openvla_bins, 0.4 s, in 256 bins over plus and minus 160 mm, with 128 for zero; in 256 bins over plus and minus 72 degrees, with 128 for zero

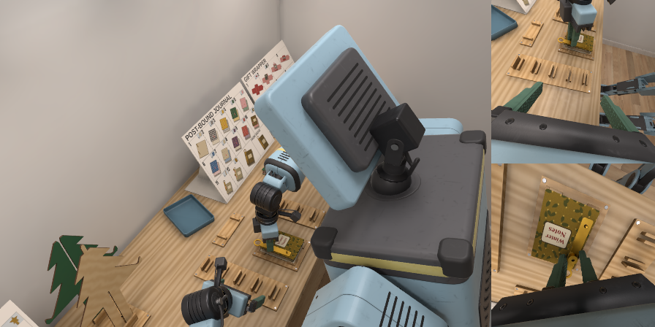R 75 254 1271, 8 77 63, 10 63 -77, 24. L -13 334 1050, 38 14 92, 89 24 -40, 110. Base. Camera 1056, -7 -77 -64

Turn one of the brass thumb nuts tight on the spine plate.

128 128 128 129 142 139 0 128 128 128 128 128 128 255 128 128 128
